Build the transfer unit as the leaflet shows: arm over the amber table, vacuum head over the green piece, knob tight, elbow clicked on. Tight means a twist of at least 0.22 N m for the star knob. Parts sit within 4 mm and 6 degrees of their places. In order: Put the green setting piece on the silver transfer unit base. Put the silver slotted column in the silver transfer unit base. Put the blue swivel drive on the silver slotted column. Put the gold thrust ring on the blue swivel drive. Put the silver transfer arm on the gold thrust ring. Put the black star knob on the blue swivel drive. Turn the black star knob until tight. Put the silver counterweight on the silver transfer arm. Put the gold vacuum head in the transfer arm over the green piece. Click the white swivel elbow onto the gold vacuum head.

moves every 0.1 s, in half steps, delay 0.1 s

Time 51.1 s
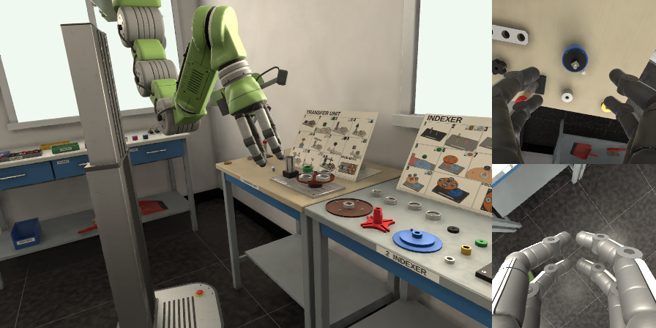C515 R508535399533593485485490402004t518490647i518510647m482510647r482490647e452519462 L508570668500600500424500435078t518547647i518453646m482453646r482546646e442518629

R496548502e503556499 L497548501e502550501
R499552502e503556499 L499554502e502554501
R499554502e502554501 L499556502e502554501
R497548501e502550501 L497548501e502550501
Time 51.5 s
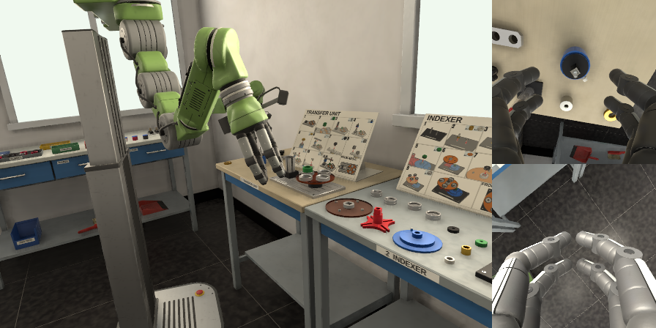C515 R508544399533593485485490402004t518490647i518510647m482510647r482490647e452527462 L509579668500600500424500435078t518547647i518453646m482453646r482546646e443526629

R497534501e501538498 L496536502e502538501
R497516501e503520499 L496518502e502520501
hold
hold
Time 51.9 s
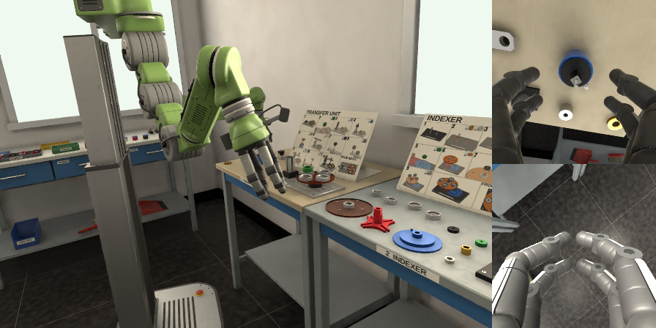C515 R508551399533593485485490402004t518490647i518510647m482510647r482490647e452535462 L508585668500600500424500435078t518547647i518453646m482453646r482546646e443534629

hold
hold
L498512499500488500500
L497522498500474500500
L496530500500468500500
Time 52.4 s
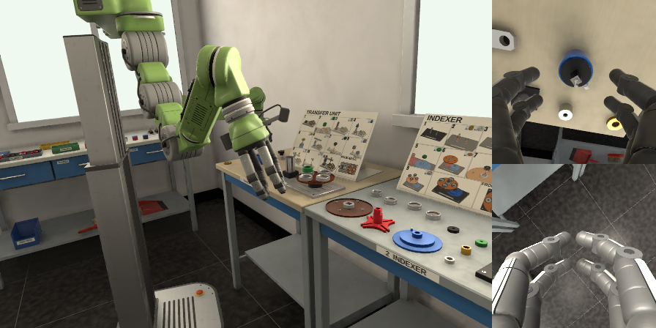C515 R508551399533593485485490402004t518490647i518510647m482510647r482490647e452535462 L509586668500600500426500433078t518547647i518453646m482453646r482546646e443534629

L496530500498468499500
L496530500498466499500
L496532500500468500500
L497538501501478498500
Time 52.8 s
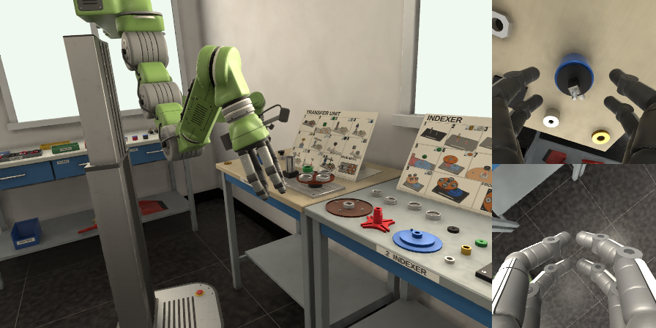C515 R508551399533593485485490402004t518490647i518510647m482510647r482490647e452535462 L508592667500600499444499417078t518547647i518453646m482453646r482546646e442535629

L497542501501488498500
L497538501
L497526501
L497512501
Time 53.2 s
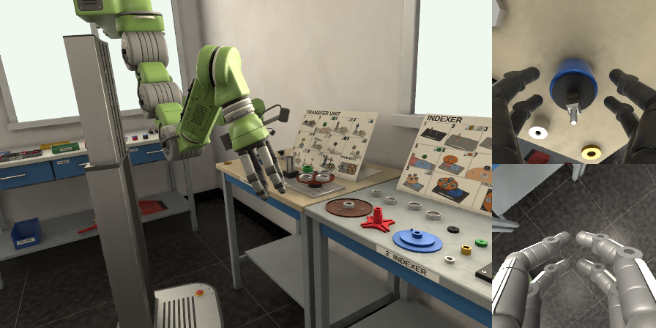C515 R508551399533593485485490402004t518490647i518510647m482510647r482490647e452535462 L508600667500600500453500412078t518547647i518453646m482453646r482546646e441537628

hold
hold
hold
hold
L499500502
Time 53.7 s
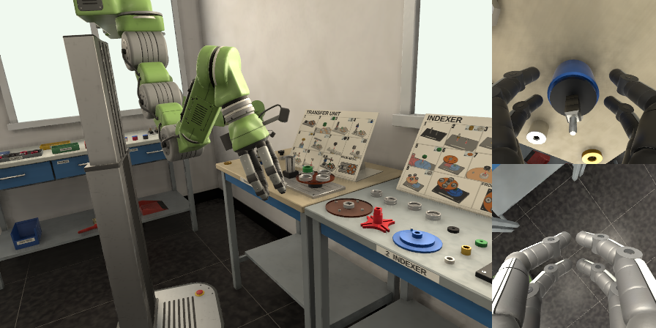C515 R508551399533593485485490402004t518490647i518510647m482510647r482490647e452535462 L508602667500600500453500412078t518547647i518453646m482453646r482546646e441537628

hold
L500500500
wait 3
L496496502
L495496504500498500500
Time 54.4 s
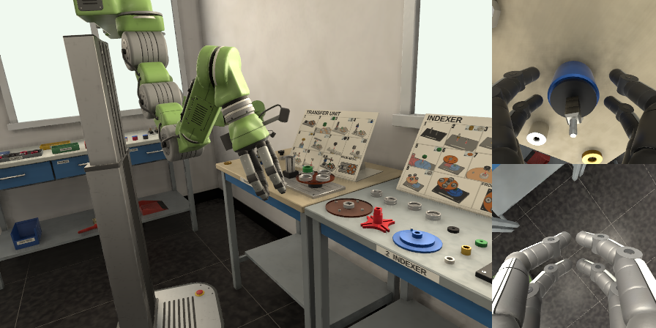C515 R508551399533593485485490402004t518490647i518510647m482510647r482490647e452535462 L508602667500600500453500412078t518547647i518453646m482453646r482546646e441537628

hold
hold
hold
Lt500494500i500506500m500506500r500494500
Lt500489500i500511500m500512500r500488500
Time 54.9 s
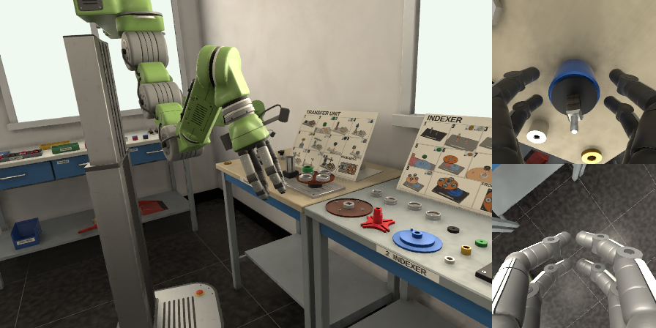C515 R508551399533593485485490402004t518490647i518510647m482510647r482490647e452535462 L508602667500600500454500411076t518546647i518454646m482454646r482546646e441537628

Lt500489500i500512500m500512500r500488500
Lt500489500i500512500m500512500r500488500
Lt500488500i500512500m500512500r500488500
Lt500497499i500504499m500504499r500496499
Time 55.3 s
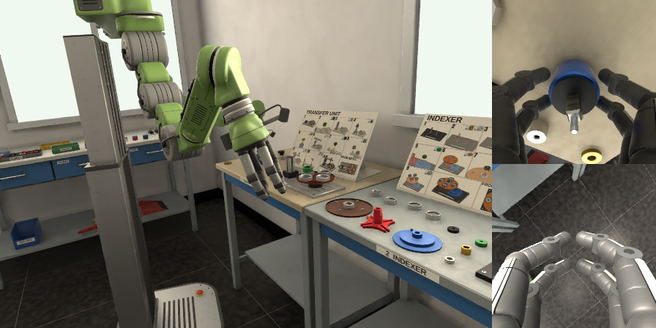C515 R508551399533593485485490402004t518490647i518510647m482510647r482490647e452535462 L508602667500600500454500411050t518533647i518467647m482467646r482532646e441537628

Lt500488497i500517496m500517496r500483496
Lt500479493i500529490m500529490r500471490
Lt500473490i500537485m500537485r500463485
Lt500475490i500535485m500535485
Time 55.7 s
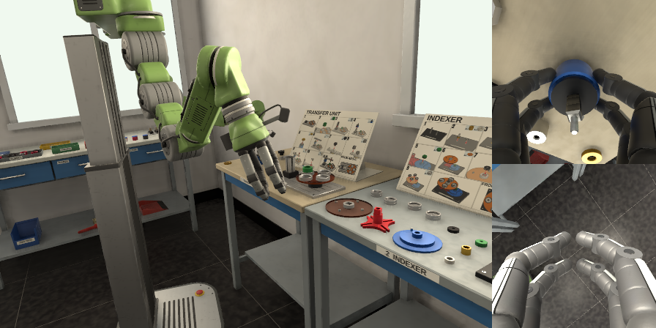C515 R508551399533593485485490402004t518490647i518510647m482510647r482490647e452535462 L508602667500600500454500411039t519527646i518473646m482473646r482527646e441537628

Lt499477492i500533487m500532487r500467487
Lt499479493i500531488m500530488r500469488
L497496501t499480493i500530489m500529489r500470489
L497492501i500529489m500528489r500471489
L499480502t499481494m500528490r500472490
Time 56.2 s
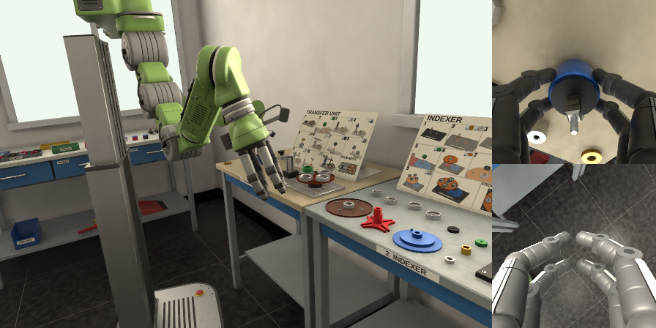C515 R508551399533593485485490402004t518490647i518510647m482510647r482490647e452535462 L508602667500600500454500411038t519527646i518473646m482473646r482527646e441537628

L499466502i500528490
L497450501m500527490
L496438500
L497444501i500527490r500473490
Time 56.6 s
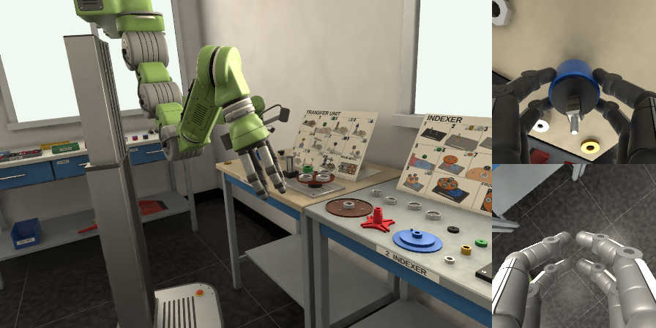C515 R508551399533593485485490402004t518490647i518510647m482510647r482490647e452535462 L508595667500600500454500411038t519527646i518473646m482473646r482527646e441536628

L499468502
hold
hold
hold
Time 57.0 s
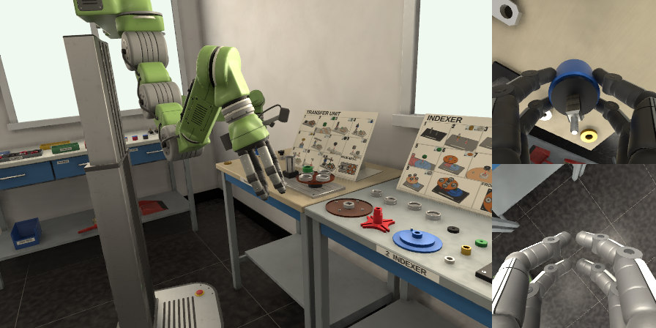C515 R508551399533593485485490402004t518490647i518510647m482510647r482490647e452535462 L508589667500600500454500411038t519527646i518473646m482473646r482527646e442534629

L506490478
L517482452500498500500
L528474426500490500500
L534470413500480500500e514494466
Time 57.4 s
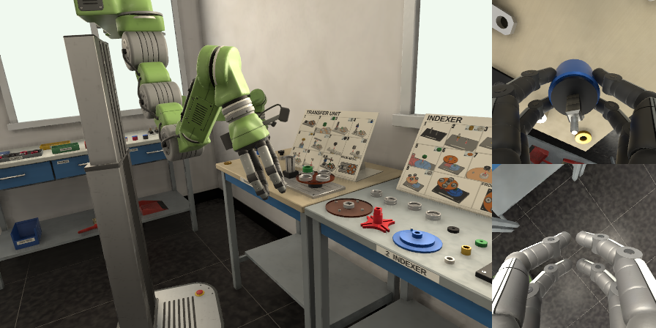C515 R508551400533593485485490402004t518490647i518510647m482510647r482490647e452535462 L511587661500600500455500411038t519527646i518473646m482473646r482527646e442534627

R497498501 L535470407500472500500e518494466
L538468406500470500500
L538468406497470501500
L537470408497470501500
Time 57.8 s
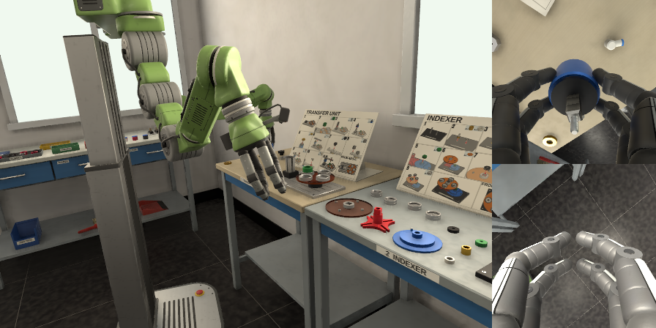C515 R508551399533593485485490402004t518490647i518510647m482510647r482490647e452535462 L519581639500600500475500403038t519527646i518473646m482473646r482527646e446531618

L537470408498470499500
L537468408498472499500
L535466407498472499500
L535468407500470500500t499482494i501527490r501473490
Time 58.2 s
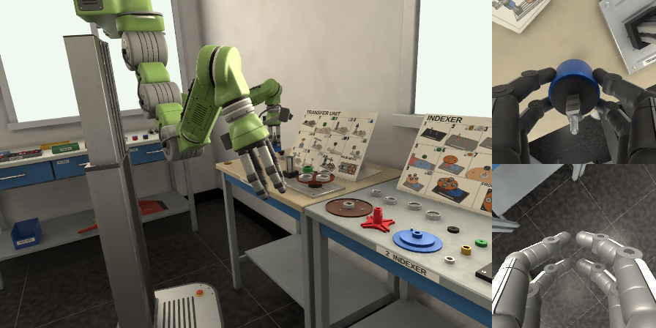C515 R508551399533593485485490402004t518490647i518510647m482510647r482490647e452535462 L527575620500600500496500400038t519527646i518473646m482473646r482527646e451525611

L537470408500470500500i501527490r501473490e534470462
L537472408498470499500e537470462
L536482410498472499500e536472461
L532494416498474499500e533474464
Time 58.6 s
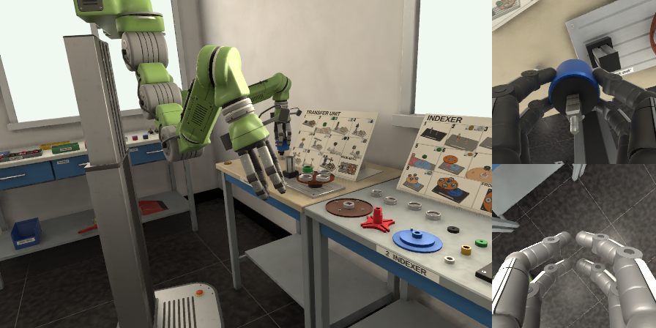C515 R508551399533593485485490402004t518490647i518510647m482510647r482490647e452535462 L535570600500600500517500401038t519527646i518473646m482473646r482527646e458519603

Re503498499 L520512444498484499500e523492474
L509522473499492497500
L501518494
hold
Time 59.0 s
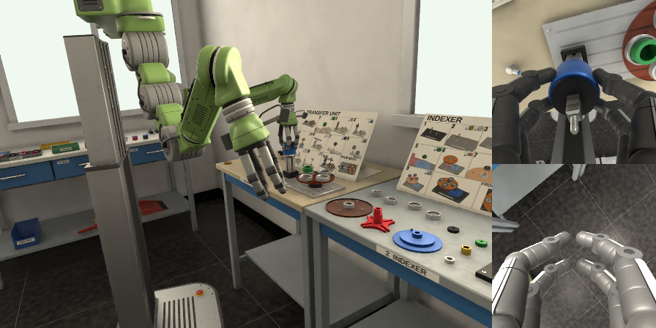C515 R508551399533593485485490402004t518490647i518510647m482510647r482490647e452535462 L538574592500600500525500403038t519527646i518473646m482473646r482527646e461519599

hold
hold
hold
hold
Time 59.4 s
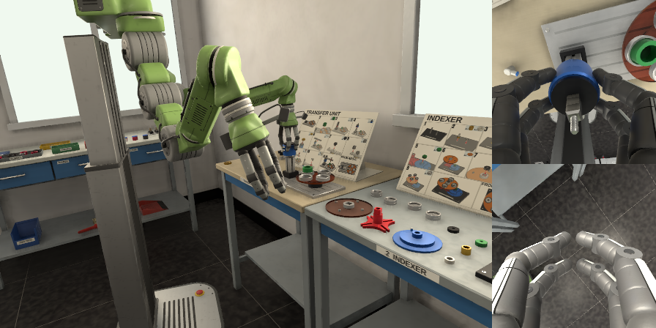C515 R508551399533593485485490402004t518490647i518510647m482510647r482490647e452535462 L538574592500600500525500403038t519527646i518473646m482473646r482527646e461519599

L497504501500498500500
L497510501499496502500
L498514499
L497512501i501527490m501526490r501473490
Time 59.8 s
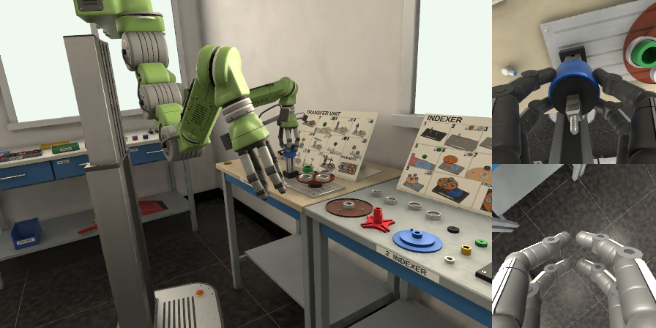C515 R508551399533593485485490402004t518490647i518510647m482510647r482490647e452535462 L538576592499600500527500404038t519527646i518473646m482473646r482527646e461519599

L496514500
L496514500i501527490m501526490r501473490
L496512502i501527490m501526490r501473490
L496510502i501527490m501526490r501473490
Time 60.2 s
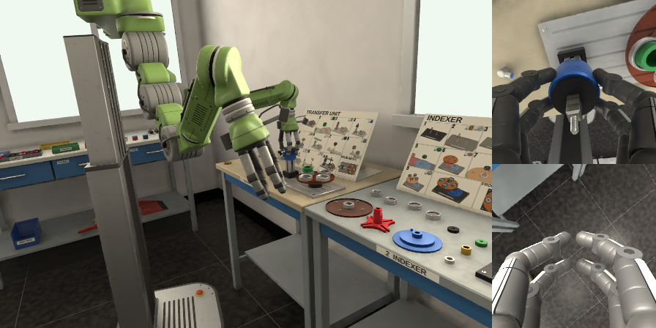C515 R508551399533593485485490402004t518490647i518510647m482510647r482490647e452535462 L538579592499600500527500404038t519527646i518473646m482473646r482527646e461520599

Li501527490m501526490r501473490
L497500501i501527490m501526490r501473490
Li501527490m501526490r501473490
Li501527490m501526490r501473489
Lt499483495i501523493m501522493r501478493
Lt499491499i501518496m501517496r501482496
Lt499510505i501495505m501494505r501505505
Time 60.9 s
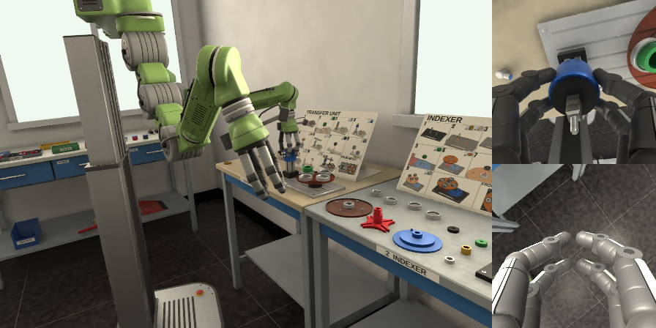C515 R508551399533593485485490402004t518490647i518510647m482510647r482490647e452535462 L538580592500600500527500404039t519528646i518473646m482473646r482527646e461520599

Lt499533504i500469504m500468504r500531504
Lt500541500i500458500m500457500r500542500
Lt500532496
Lt500516496i500479495m500479495r500521495
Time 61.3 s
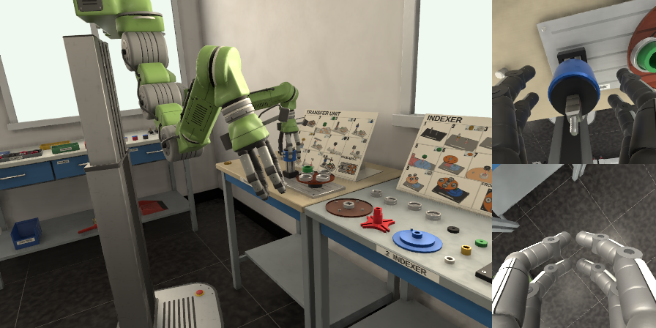C515 R508551399533593485485490402004t518490647i518510647m482510647r482490647e452535462 L538580592499600500527500404107t518563650i518440650m482440650r482560650e461520599

Lt500507498m500491498
Li500495499r500505499
Lt500503499
L497500501
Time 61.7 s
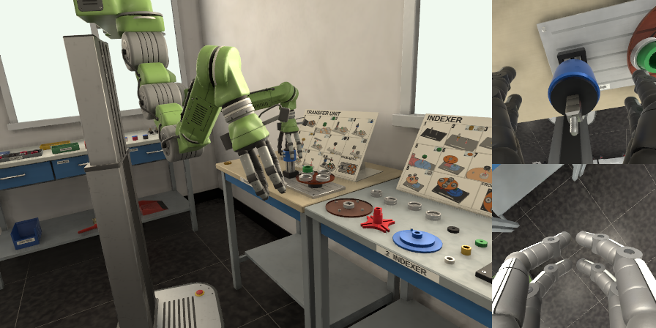C515 R508551399533593485485490402004t518490647i518510647m482510647r482490647e452535462 L538580592499600499527500404126t518575647i518426647m482426647r482574647e461520599

L497496501t500495500i500503500m500503500r500497500
L496470502t500489501i500509500m500508500r500491500
L495438504500502500500t500487500i500511500m500511500r500489500
L486414515501508498500t500490500i500511500m500510500r500489500
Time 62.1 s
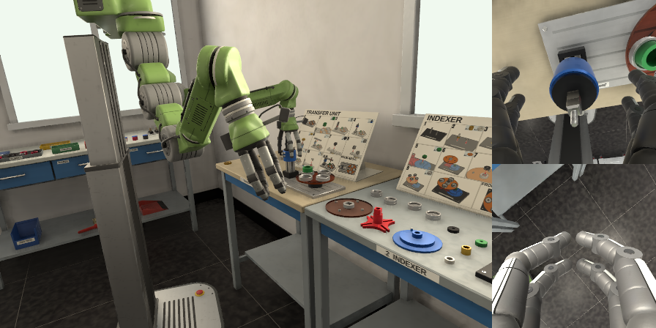C515 R508551399533593485485490402004t518490647i518510647m482510647r482490647e452535462 L538577592500600499526500404118t518567647i518433647m482432647r482567647e461520599

L473408528500516500500t500493499i500511499m500510499r500490499
Re503498499 L452430553500520500500t500495500i500511500m500510500r500490500e466474521
Re503500499 L435464573499520502500t500495500i500511500m500511500r500489500e447480529
L424500583499520502500t500494500i500512499m500511500r500488500e435502533
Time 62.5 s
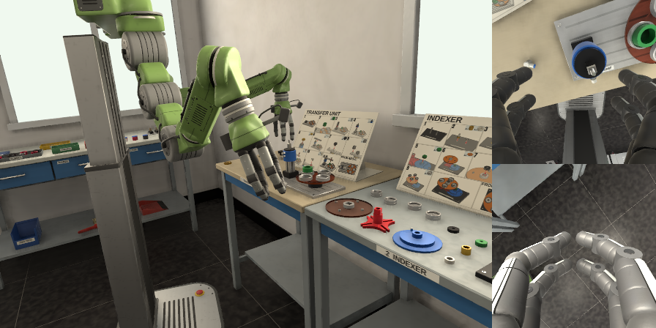C515 R508551399533593486485490402004t518490647i518510647m482510647r482490647e452535462 L532561599501600500516500401095t518557647i518446647m482445647r482554647e457515602

L423520584501520503500t500493500i500512495m500511497r500489496
L423532584501520503500t500492500i500512489m500511492r500489491
L423534584501522503500t500492500i500513486m500512486r500487485
L424534583501522503500t500491496i500510489m500512487r500489488
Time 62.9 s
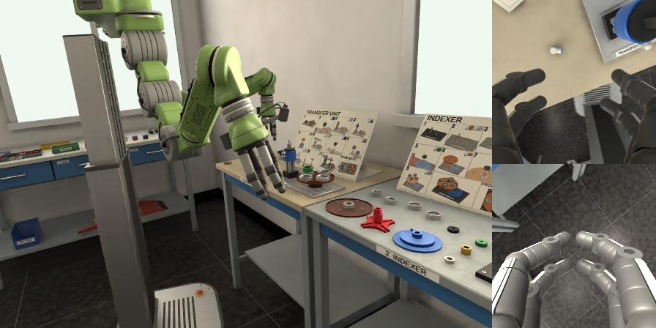C515 R508551400533593485485490402004t518490647i518510647m482510647r482490647e452535462 L517565616501600499502499400069t518548647i518463639m482461642r482538641e443518608

L424534583502520501500t500491492i500503494m500504493r500496493
L423536584500520500500t500491489i500502498m500503497r500498498
L424534583500520500500t500489489m500498500r500499499e451536515
Re504502498 L424534583502520501500t500491498i500508498m500506498r500492498e457538514
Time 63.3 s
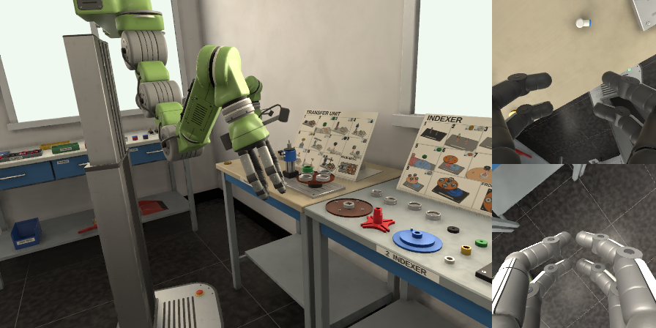C515 R508551399533593486485490402004t518490647i518510647m482510647r482490647e452535462 L502572633501600499487499401050t518536637i518470631m482469631r482531631e430525612

L424534583502520501500t500503503i500501500m500501499r500499500
L426532584502520501500t500502499i500499500m500501499
L425534581501520503500t500499494m500499500
L425534581502522501500t500497496i500501500m500503499r500498499
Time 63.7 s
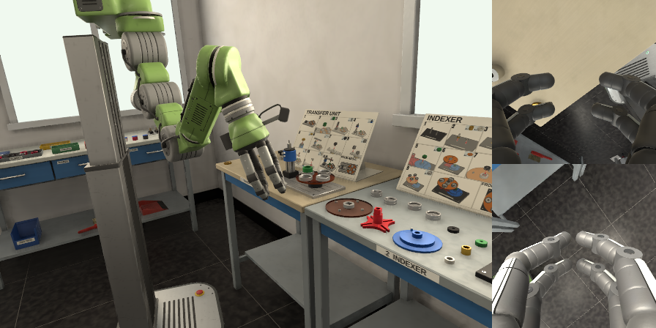C515 R508551399533593486485490402004t518490647i518510647m482510647r482490647e452536462 L485580652500600499471499404044t518532633i518472630m482471630r482529631e420533615

L424534583500522500500t500494498i500510497m500511496r500490496
L424536583500520500500t500501500i500499500m500500501r500501500
L427538582502520501500t500500498i500496501m500496501
L433544576502520501500t500501499m500494502
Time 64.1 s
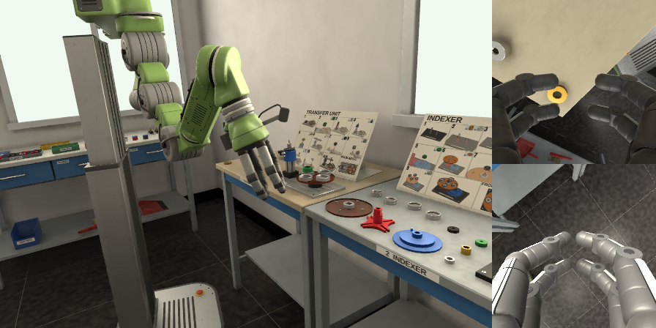C515 R508551399533593486485490402004t518490647i518510647m482510647r482490647e452536462 L471588669500600499457499410041t518530631i518473630m482473630r482527630e415538618

Re500498500 L442548565502518501500e489530514
L460550543502512501500
L478544524503506499500
L490526508
